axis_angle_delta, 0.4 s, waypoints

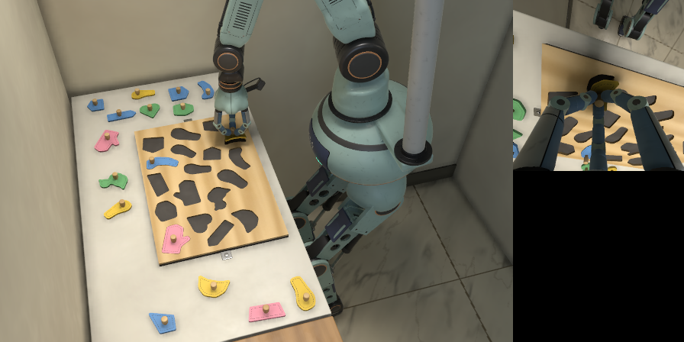R 282 -63 51, 0 0 -100, 23 97 0, 8, tips 0 -11 146, 11 7 146, -11 6 146. Base. Camera 516 1021 1103, -18 -65 -74, -96 27 0

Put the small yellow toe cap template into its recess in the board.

position: -0.1 -0.2 -1.0; rotation: -0.87 0.45 0.20 0.4; gripper: 0.0; thumb: 0.0 1.0 -0.5; index: -1.3 -0.7 -0.8; middle: 1.2 -0.7 -0.7
base: -0.1 0.0 0.0
